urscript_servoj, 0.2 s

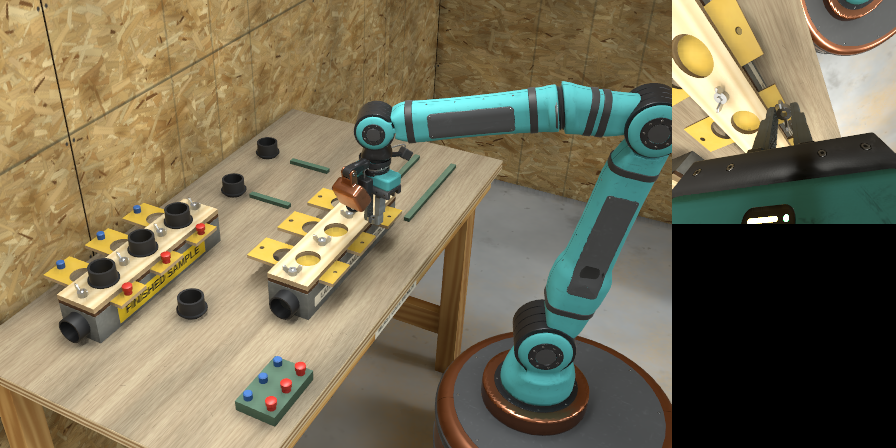R joints -17 -18 117 1 80 -57, 453 122 147, -1 2 -100, -96 29 1, 19. Base. Camera -120 1549 1157, 35 -75 -56, -91 -42 -1
servoj([-0.2923, -0.3091, 2.0501, 0.0175, 1.4015, -0.9870])
rq_move(211)
set_base([0.000, 0.000, 0.0000])

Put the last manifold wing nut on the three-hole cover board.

servoj([-0.1298, -0.2896, 2.0261, 0.0057, 1.4040, -1.0165])
rq_move(255)
set_base([0.000, 0.000, -0.0001])
